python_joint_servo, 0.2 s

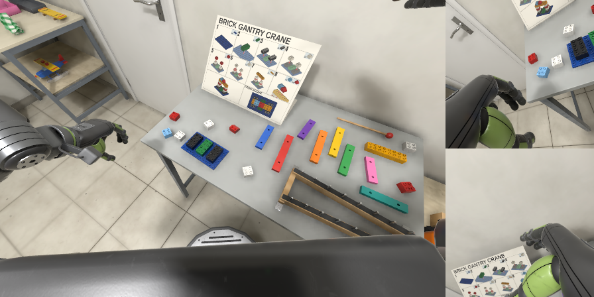R joints 94 66 -41 132 64 -102 130, 435 -269 1278, 73 48 -49, 53 -85 -5, 96, tips 15 -12 123, 21 106 124, 4 106 125, -13 107 122, -28 104 102. L joints -4 78 0 139 53 -64 36, 378 291 936, 9 4 -100, -96 27 -7, 43, tips 15 -18 124, 23 -76 126, 6 -76 125, -10 -40 66, -21 -39 59. Torso joints 403. Base. Head -3 57. Camera 90 -3 1359, 54 -3 -84, -5 -100 0
right.servo_j([1.642, 1.160, -0.714, 2.302, 1.120, -1.785, 2.278])
right.gripper.move(0.096)
right.move_thumb(0.015, -0.012, 0.123)
right.move_index(0.021, 0.106, 0.124)
right.move_middle(0.004, 0.106, 0.125)
right.move_ring(-0.013, 0.107, 0.122)
right.move_little(-0.028, 0.104, 0.102)
left.servo_j([-0.067, 1.366, -0.002, 2.430, 0.923, -1.113, 0.637])
left.gripper.move(0.043)
left.move_thumb(0.015, -0.018, 0.124)
left.move_index(0.023, -0.076, 0.126)
left.move_middle(0.006, -0.076, 0.125)
left.move_ring(-0.010, -0.040, 0.066)
left.move_little(-0.021, -0.039, 0.059)
torso.move(0.403)
base.move(0.000, 0.000, 0.000)
head.move(-0.051, 0.999)

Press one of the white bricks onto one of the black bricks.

right.servo_j([1.642, 1.160, -0.713, 2.301, 1.121, -1.785, 2.276])
left.servo_j([0.187, 1.270, -0.227, 2.406, 0.891, -1.207, 0.580])
left.move_index(0.023, -0.076, 0.125)
left.move_little(-0.021, -0.039, 0.060)
head.move(-0.049, 0.999)
